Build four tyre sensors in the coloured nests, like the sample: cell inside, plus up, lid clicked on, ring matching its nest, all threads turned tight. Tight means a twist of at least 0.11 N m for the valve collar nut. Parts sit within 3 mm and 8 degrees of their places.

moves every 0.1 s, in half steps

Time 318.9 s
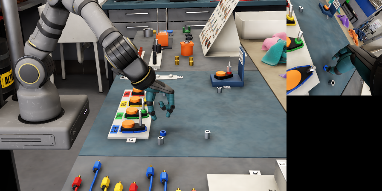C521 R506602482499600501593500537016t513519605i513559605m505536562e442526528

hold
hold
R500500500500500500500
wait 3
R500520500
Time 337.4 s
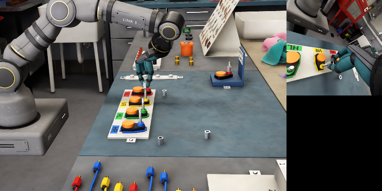C521 R496596532500600500434500575002t514528604i514549605m506537553e440538530

hold
hold
hold
R500518500
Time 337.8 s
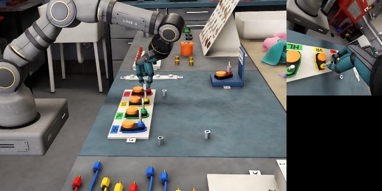C521 R496597532500600500434500575003t514528604i514549605m506537553e440538530

R500534500
R500544500e509510509
R501538498
R498526499
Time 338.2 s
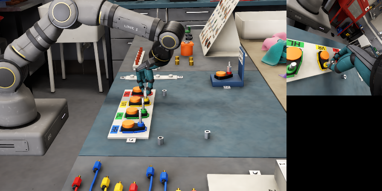C521 R496603532500600500434500575003t514528604i514549605m506537553e442540531

R499512497
hold
hold
R501504498500522500500
